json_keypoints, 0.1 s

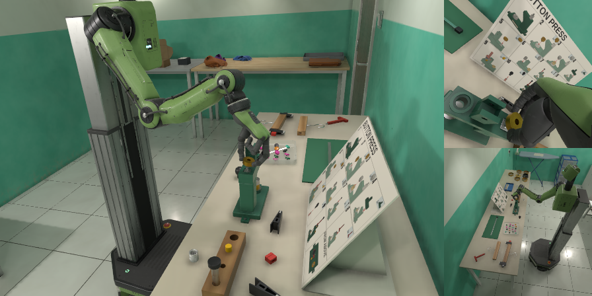R 601 -287 181, -22 -20 -95, 98 -8 -21, 26, tips 16 26 124, 24 67 126, 6 67 125, -10 43 56. Base. Camera 856 -1041 574, -37 83 -41, 92 38 -6
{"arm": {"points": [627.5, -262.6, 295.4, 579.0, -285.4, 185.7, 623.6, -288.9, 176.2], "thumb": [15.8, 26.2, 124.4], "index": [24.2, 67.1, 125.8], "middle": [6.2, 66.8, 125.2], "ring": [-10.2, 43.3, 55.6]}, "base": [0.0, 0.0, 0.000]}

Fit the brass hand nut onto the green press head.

{"arm": {"points": [627.6, -258.5, 291.5, 586.6, -286.1, 181.1, 616.9, -287.2, 174.5], "thumb": [18.3, 40.0, 120.5], "index": [22.9, 58.5, 123.4], "middle": [6.0, 61.5, 122.8], "ring": [-10.2, 42.9, 55.6]}}
